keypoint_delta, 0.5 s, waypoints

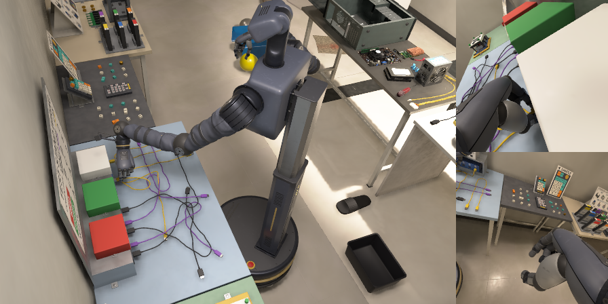R 130 1128 1697, -1 98 -20, -100 0 7, 16, tips 15 25 125, 15 69 126, 7 43 74, -10 40 66, -22 39 60. L -410 1376 1077, -16 98 -14, -34 8 94, 0, tips 14 -37 124, 16 -59 126, 7 -45 63, -10 -43 55, -22 -42 51. Base. Camera 1423, 4 74 67, 100 -5 0

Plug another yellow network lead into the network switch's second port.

R499500500495500500504500500t500501500i500500500m500500500r500500500l500500499 L481496497511501500508502508t505469485i507534482m500501501r500500500l501500501 B500500500
